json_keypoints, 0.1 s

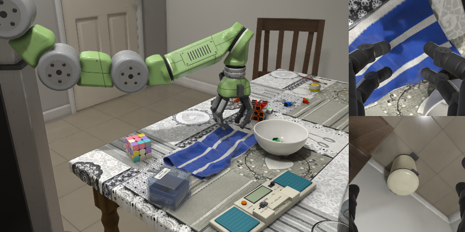R 634 2 178, 0 0 -100, 0 100 0, 126, tips 18 -74 147, 18 74 147, -18 74 147, -18 -74 147. L -35 750 59, 0 -1 -100, -25 97 -1, 38, tips 18 27 147, 18 -27 146, -18 -27 146, -18 27 146. Camera 924 560 517, -91 2 -41, 3 100 -1
{"right": {"points": [634.1, 1.8, 297.6, 633.8, -71.4, 177.7, 633.7, 74.7, 177.5], "thumb": [18.4, -73.8, 146.7], "index": [18.4, 73.6, 146.7], "middle": [-18.4, 73.6, 146.7], "ring": [-18.4, -73.6, 146.7]}, "left": {"points": [-35.4, 751.3, 178.7, -42.6, 778.5, 58.4, -28.2, 722.0, 58.9], "thumb": [18.4, 27.1, 146.6], "index": [18.4, -27.3, 146.3], "middle": [-18.4, -26.9, 146.5], "ring": [-18.4, 26.9, 146.5]}}

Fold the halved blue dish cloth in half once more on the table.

{"right": {"points": [633.8, 1.6, 297.7, 633.7, -71.5, 177.8, 633.6, 74.6, 177.6]}, "left": {"points": [-48.4, 758.0, 177.7, -60.1, 784.8, 57.7, -36.9, 731.0, 57.7], "thumb": [18.4, 27.5, 146.5], "index": [18.4, -27.4, 146.2], "middle": [-18.4, -27.0, 146.4], "ring": [-18.4, 27.0, 146.4]}}
